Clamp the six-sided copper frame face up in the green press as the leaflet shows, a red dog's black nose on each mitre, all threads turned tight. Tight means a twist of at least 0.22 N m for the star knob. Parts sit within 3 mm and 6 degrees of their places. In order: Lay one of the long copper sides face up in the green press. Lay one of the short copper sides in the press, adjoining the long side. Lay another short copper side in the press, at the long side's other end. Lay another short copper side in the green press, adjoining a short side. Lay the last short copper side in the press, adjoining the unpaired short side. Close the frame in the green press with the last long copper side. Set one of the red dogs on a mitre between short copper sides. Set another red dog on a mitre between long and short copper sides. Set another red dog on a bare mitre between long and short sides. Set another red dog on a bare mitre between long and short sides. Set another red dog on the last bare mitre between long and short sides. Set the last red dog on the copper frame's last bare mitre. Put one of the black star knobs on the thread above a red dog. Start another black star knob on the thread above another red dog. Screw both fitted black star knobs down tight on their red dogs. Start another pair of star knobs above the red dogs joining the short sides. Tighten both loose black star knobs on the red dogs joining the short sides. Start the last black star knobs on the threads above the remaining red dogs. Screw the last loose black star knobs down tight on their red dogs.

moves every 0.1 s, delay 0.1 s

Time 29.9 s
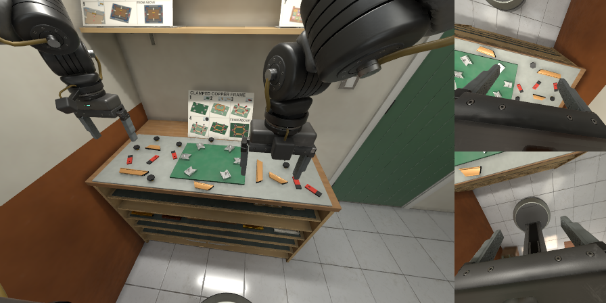C541 R521574307500600500600500491110e570476269 L411574342500600500400500509110e381499287

hold
R500497500 L500497500
R500491500e500491500 L500491500e500491500
R500483500e500482500 L500482500e500482500
R500475499e500475500 L500474499e500475500
R501470499e501474498 L500470499e502473499
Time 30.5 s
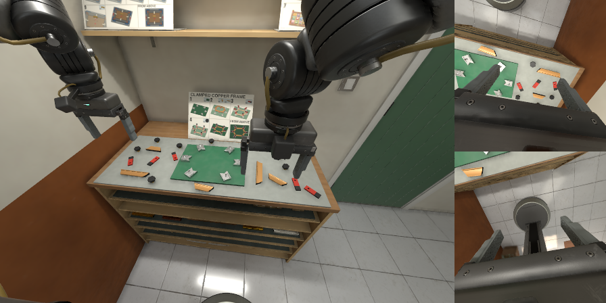C541 R521574307500600500600500491110e570476268 L411574342500600500400500509110e381499287

R500471499e501475497 L501471500e502474499
R500475500e500477499 L501475500e501476500
R500477500e500477500 L500478500e500477500
R500477501e500477500 L500478500e500477500
R500481500e500478502 L500481500e498479501
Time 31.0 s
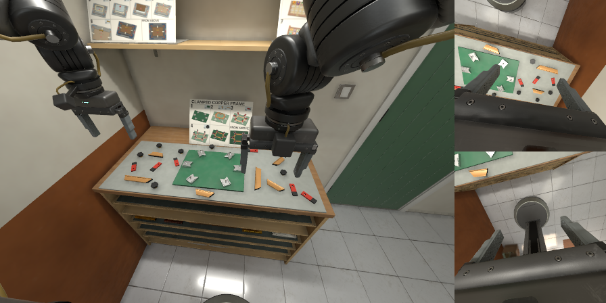C541 R521572307500600500600500491110e570475268 L411573342500600500400500509110e382498287

R500488500e499483504 L500487499e497485502
Le497493502
L500500500
hold
hold
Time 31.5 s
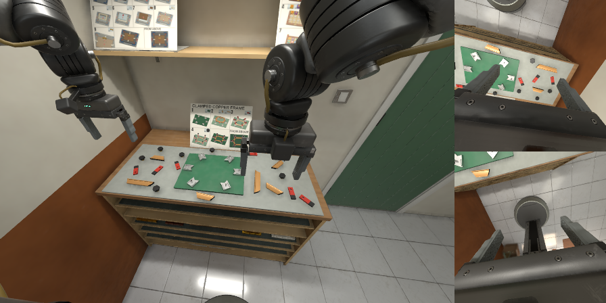C541 R521574307500600500600500491110e570476269 L411575342500600500400500509110e381500287

hold
hold
L499499499
L495499499
L490498498501500499500
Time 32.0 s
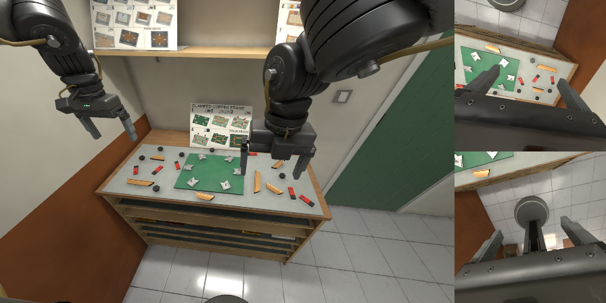C541 R521574307500600500600500491110e570476269 L410574342500600500400500509110e381500287

L485497496502500499500e490499487
L481497493502500499500e487499483
L476497491502500498500e484500480
L473498489503500497500e479503477
L470499487503500497500e476506474
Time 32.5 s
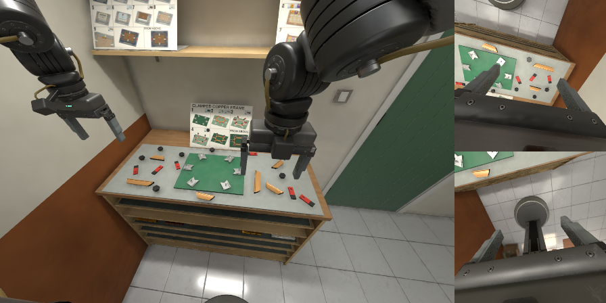C541 R521574307500600500600500491110e570476269 L400573339503600504400503509110e373500279

L468502485503501497500e474509471
L468505483503501496500e472512469
L469508481504502494500e470516466
L471512479504503493500e470520465
L475517478504505492500e470526466
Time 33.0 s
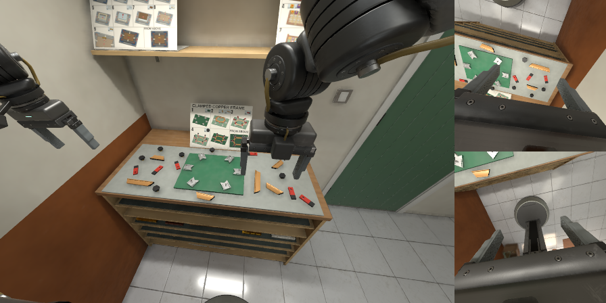C541 R521574307500600500600500491110e570476269 L387575331511599509401509511110e363505267

L480522478504506491500e470532468
L486527480504508490500e471537470
L491532482505509490500e473542474
L497539484505511490500e476546479
L503545486505512491500e478553485
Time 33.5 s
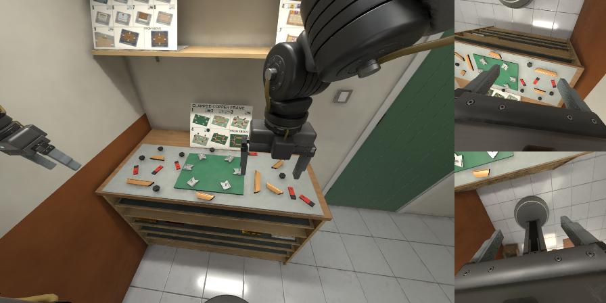C541 R521574307500600500600500491110e570476269 L379588321528595515406524525110e348521251

L511550489505515491500e482556492
L520551493505517491500e486558500
L530552496505520491500e490557508
R501500500 L540549499506522492500e495556517
L550545501508525493500e501556523
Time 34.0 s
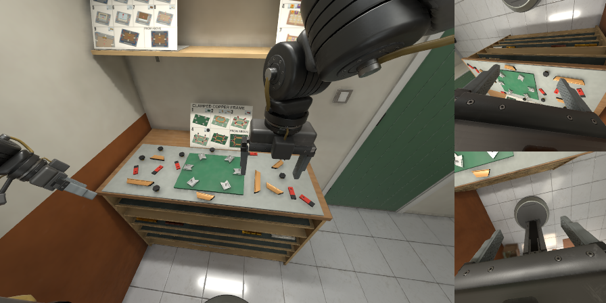C541 R521574307500600500600500491110e570476269 L388612318546588512421534552110e340548248

L559541503509528493500e506553531
L564534504510530494500e511544540
L567528504511532495500e516535545
L568523501512533497500e521529551
L566518499513534499500e525521553
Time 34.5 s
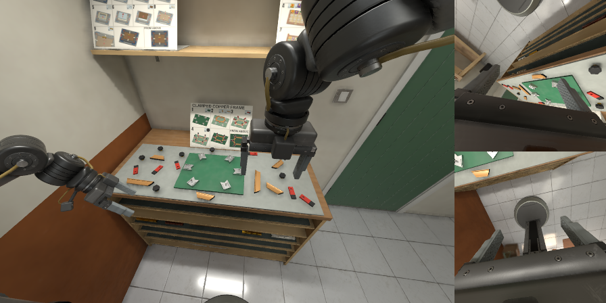C541 R521574307500600500600500491110e570476269 L417629319558582500459528587110e344571264

L563514497514535500500e528512554
L557510496514535502500e531503554
L550507494514534503500e533496552
L542506494514534505500e534489549
L534505494515533506500e535482546
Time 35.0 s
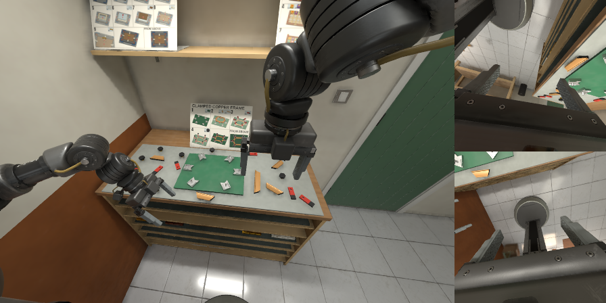C541 R521574307500600500600500491110e570476269 L444636318552585487515506599110e357576290

L526504495515532508500e535475542
L518503496514530508500e534471537
L512502498513529509500e534468533
Re501500500 L505501500512527510500e533467528
L500500502511525511500e531466524
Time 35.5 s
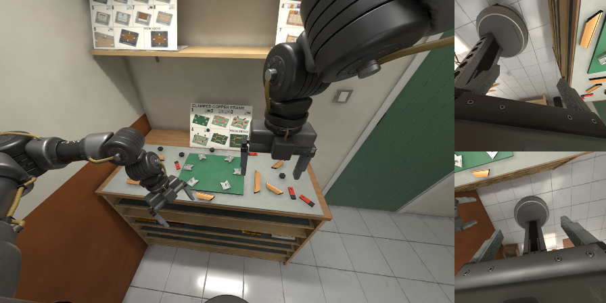C541 R521574307500600500600500491110e570476269 L455637316529595486566490575110e376562312

L496500504510522511500e529467519
L494499506509520510500e527468515
L492498506509517510500e523471511
L491497506508515509500e521473508
L490497506506513508500e518476505
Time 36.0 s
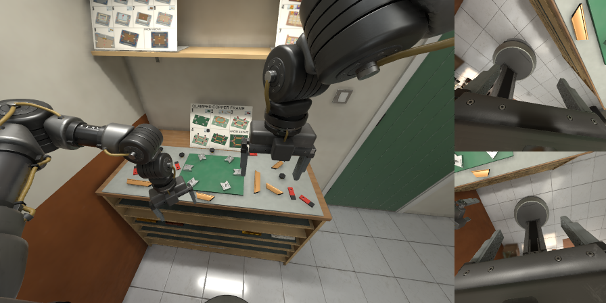C541 R521574307500600500600500491110e570476269 L452637319509599495587494548110e388547319

L491495506505510507500e515480504
L493497505504508506500e512484503
L495498504503505504500e509489502
L497499502501503503500
L498498501
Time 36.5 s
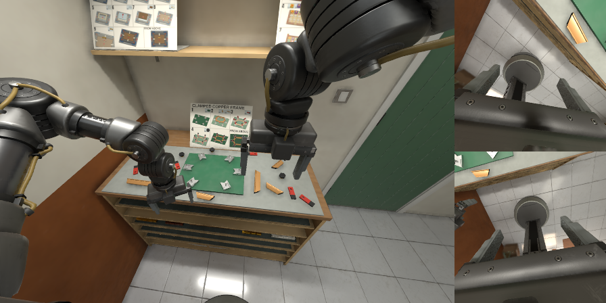C541 R521574307500600500600500491110e570476269 L448636321500600500593500537110e394540321

hold
L500500500
hold
hold
B500500503
B500500513
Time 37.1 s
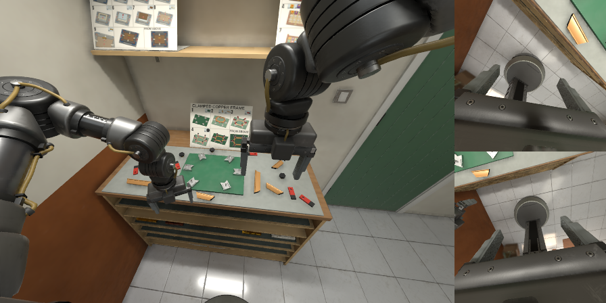C541 R521574307500600500600500491110e570476269 L448636321500600500593500537110e394540321

B500500529
R498500500 L498500499 B500500545
B500500558
B500500566
R498499500 L498500500 B500500572
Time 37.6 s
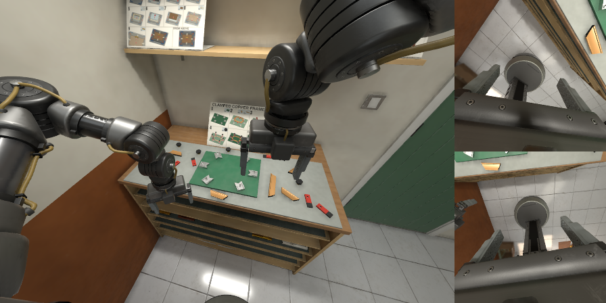C541 R521574307500600500600500491110e571476267 L448636321500600499593500537110e397540323

B500500573
B500500569
B500500562
B500500551
B500500537
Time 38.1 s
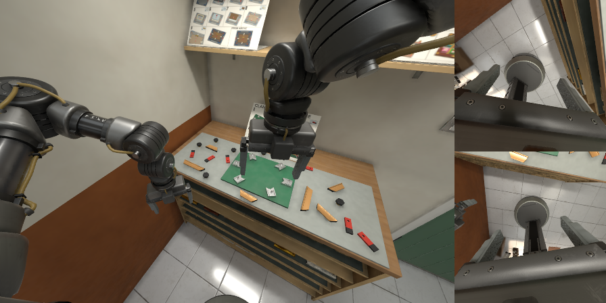C541 R521574307500600500600500491110e570476269 L448636321500600500593500537110e394540321

R502500499 L502499500 B500500521
B503500507
R503500499 L503499500 B511500501
B524500499
L501502503500500500500 B538500499
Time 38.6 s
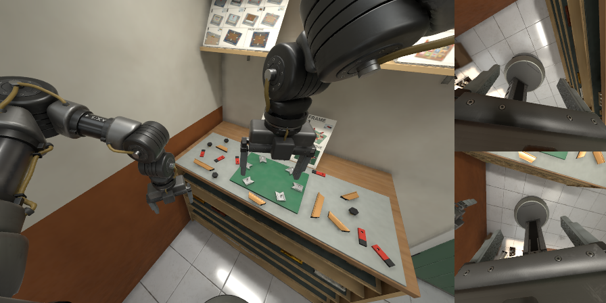C541 R521574307500600501600500491110e570476271 L448635322500600500593500537110e394540323

B550500499
L500503506 B558500499
B562500499
B564500499
B563500500
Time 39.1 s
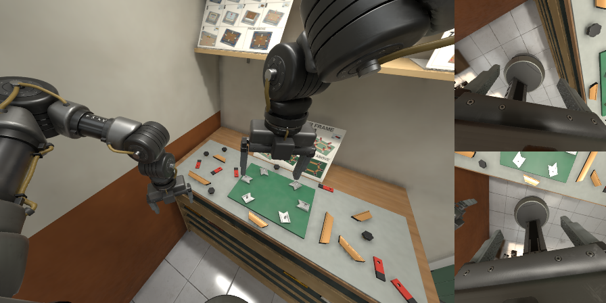C541 R521574307500600500600500491110e570476265 L448636321500600500593500537110e394540317

B558500500
R500500500 B549500500
B539500499
B526500500
B512500499
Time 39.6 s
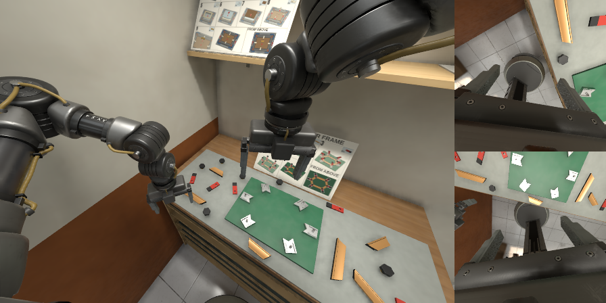C541 R521574307500600499600500491110e570476266 L448636320500600499593500537110e394540317

B502500491
B499500476
R501499497 B499500458
L503500502500501500500 B500500444
R504502504 B500500436
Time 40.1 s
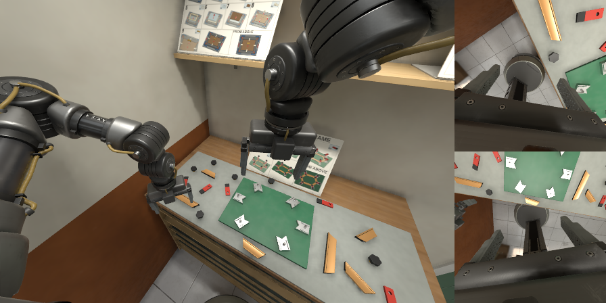C541 R522574307500600500600500491110e570476272 L449636321500600500593500537110e392540320

B500500434
B500500439
B500500451
B500500468
B500500486
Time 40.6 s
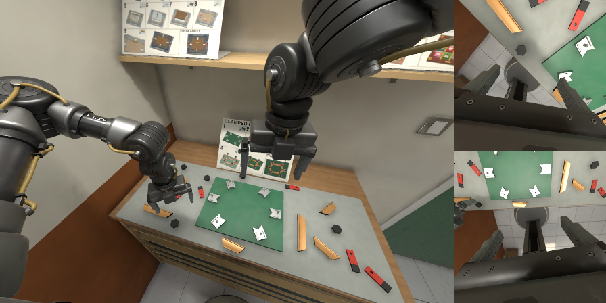C541 R522574307500600500600500491110e570476269 L448635321500600500593500536110e393540321

R497500502 L497501501
hold
hold
hold
hold
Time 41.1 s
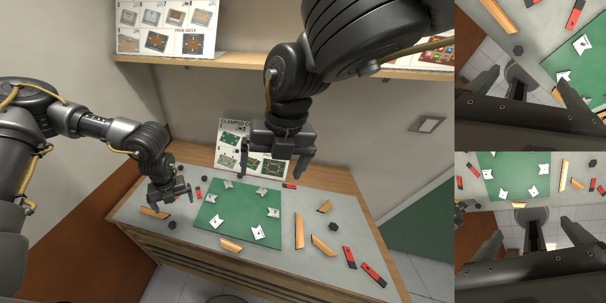C541 R522574307500600500600500491110e571476269 L449636321500600500593500536110e394540320

hold
hold
hold
hold
R500500499 L500500499
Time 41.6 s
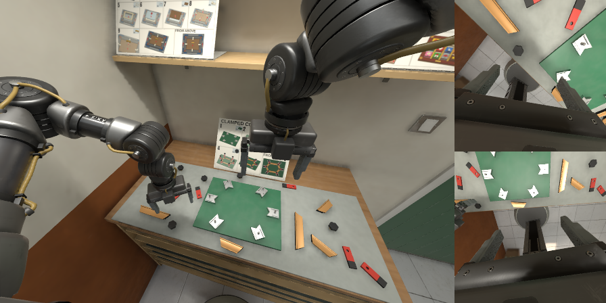C541 R522574307500600500600500491110e570476269 L448636321500600500593500536110e394540320

R501500500500501500460 L500500500500500500460
R503503501500503500460 L497502501500498500460
R507507503500509500460e510507510 L492505503500494500460
R518517507500523500500e526518526 L480514507500485500460
R530527512500537500460e535526532 L468522512500477500465
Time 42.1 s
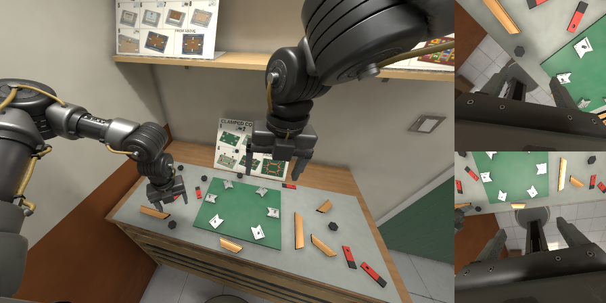C541 R523576308500600500599500483089e571477271 L446637322500600500591500540071e393541320

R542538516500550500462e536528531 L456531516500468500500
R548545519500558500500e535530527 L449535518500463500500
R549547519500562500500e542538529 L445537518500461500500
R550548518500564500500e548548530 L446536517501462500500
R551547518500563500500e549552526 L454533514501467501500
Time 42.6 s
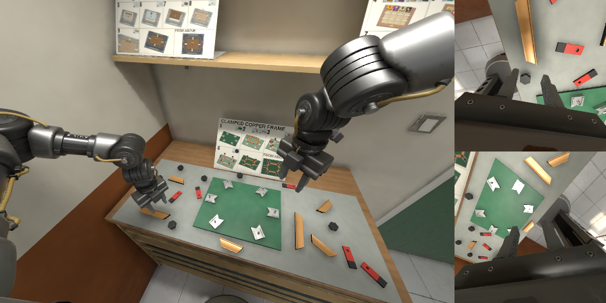C541 R546597317499600499540500408043e594496288 L422654330501600500551500586043e373554310

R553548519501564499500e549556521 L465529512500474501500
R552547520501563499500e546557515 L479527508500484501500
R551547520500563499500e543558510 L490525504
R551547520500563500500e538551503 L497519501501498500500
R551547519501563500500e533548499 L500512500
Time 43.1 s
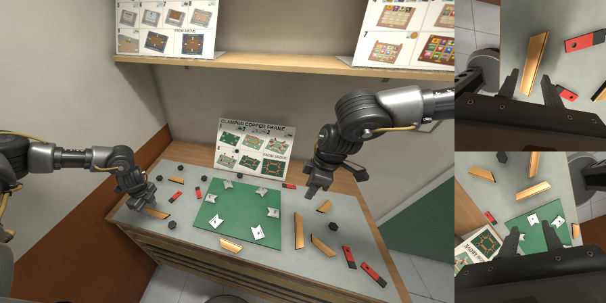C541 R568618326500600499448499414043e612518295 L411666333500600500527500596043e369561306

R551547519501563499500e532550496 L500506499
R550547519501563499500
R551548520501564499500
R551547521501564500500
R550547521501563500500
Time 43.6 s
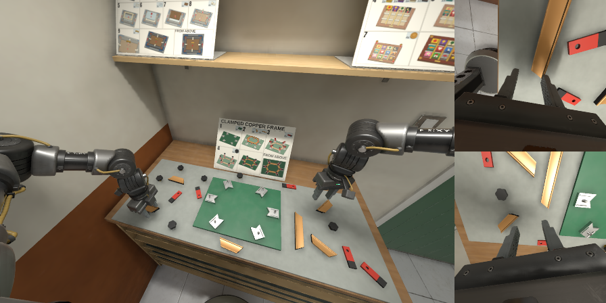C541 R595644336500600499401500514043e627545293 L411669333500600500527500596043e369563307

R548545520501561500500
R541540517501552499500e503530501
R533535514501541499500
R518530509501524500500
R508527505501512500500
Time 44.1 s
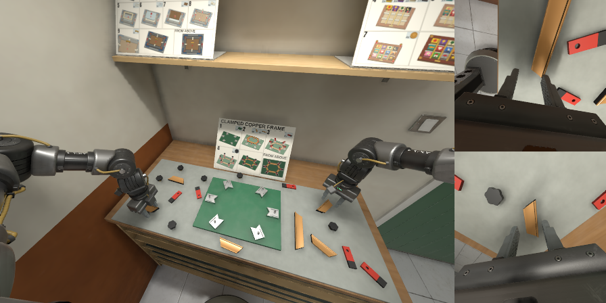C541 R613663343500600499440501580043e629561294 L411669333500600500527500596043e369563307

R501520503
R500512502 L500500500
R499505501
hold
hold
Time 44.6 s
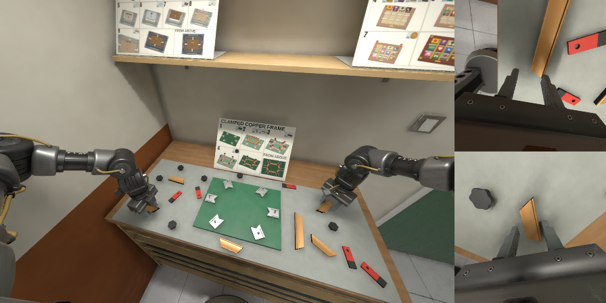C541 R613669343500600500442500582043e628565295 L411669333500600500527500596043e369563307

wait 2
R500494500 L500494500
R501488500 L501488500
R500481500 L504478499
R500479499 L508473498
R500484500 L519478496
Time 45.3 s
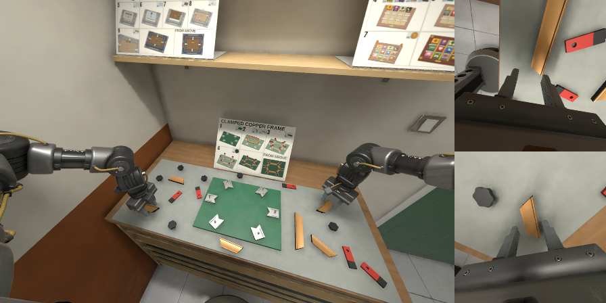C541 R614665343500600500442500582043e629562294 L412664333500600500527500596043e369561306

R500492500 L528488494
L530497494
L523502496
L513505497
L505507499
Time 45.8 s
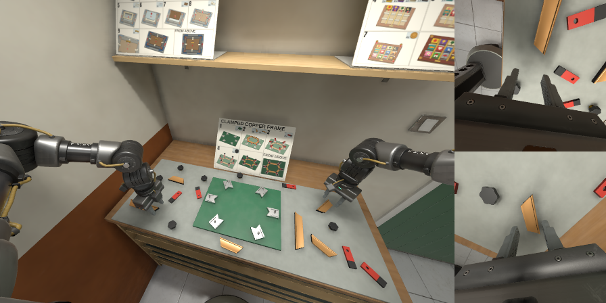C541 R613661343500600500442500582043e629560293 L423659331500600500527500596043e375559311

L500506499
hold
hold
hold
B500500501
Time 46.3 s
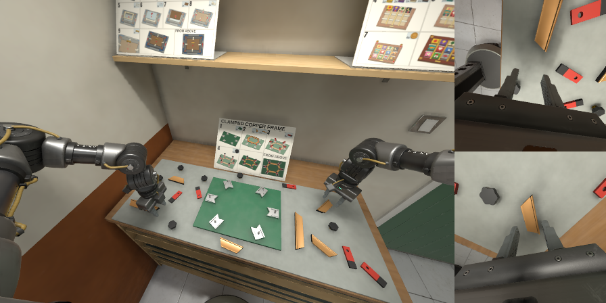C541 R613661343500600500442500582043e629560293 L424661331500600500527500596043e375560312

B500500511
B500500526
R498499501 L498500500 B500500538
Le500495500 B500500537
B500500524
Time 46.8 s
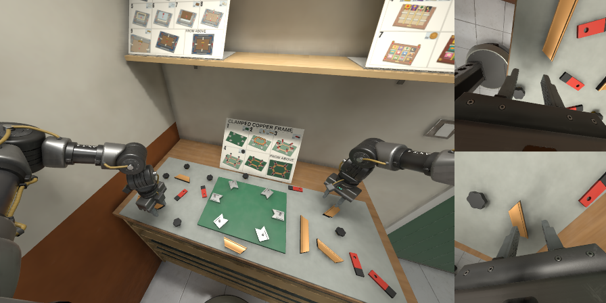C541 R613661344500600500442500582043e629560293 L423661331500600500527500596043e375560312

R501500499
R504501498 L504499499
hold
hold
hold
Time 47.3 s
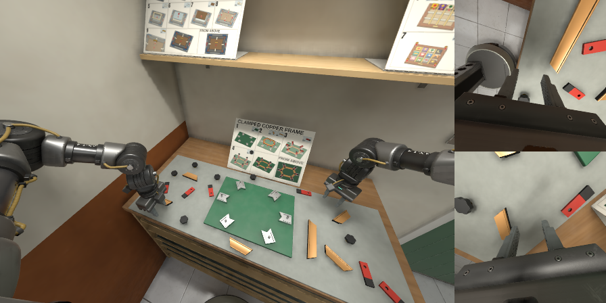C541 R613661343500600500442500582043e629560293 L423661331500600500527500596043e375559312

hold
hold
hold
L501499500
R503500497500501500500 L499500502
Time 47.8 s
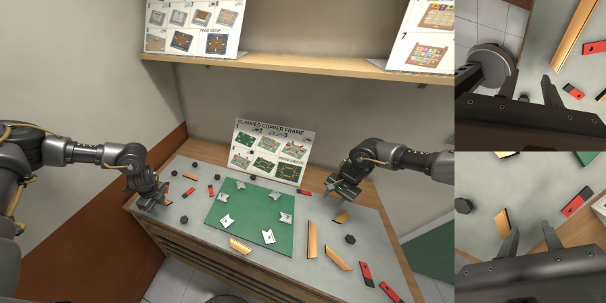C541 R613661343500600500442500582043e629560293 L424661331500600500527500596043e376559312

R506500493500502500500 L495500506500501500500
R516500484500504500500 L489500516500502500500
R525501475500505500500 L483500526500504500500
R529503471500506500500 L478499534500505500500
R527506474500506500500 L475500538500505500500
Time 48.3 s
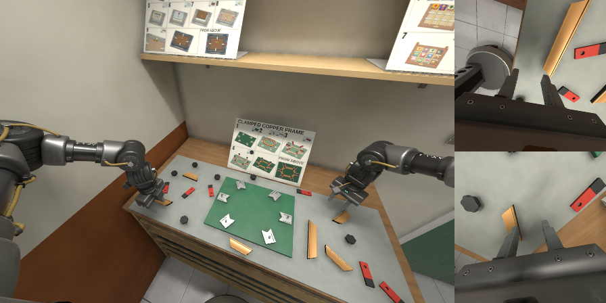C541 R619661338500600500446500584043e635560288 L420661336500600500530500595043e376559312

R518514482 L476502535500505500500
R508520491500502500500 L480506529501504500500
R502518498 L488513518
R500512500 L494519509
R500506500 L498518502
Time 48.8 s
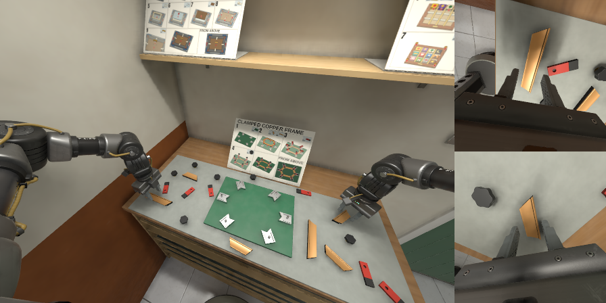C541 R627667331500600500451500587043e640564281 L410663351500600500536500593043e376560312

L500512500
L500505499500500500500
hold
L500500500
hold
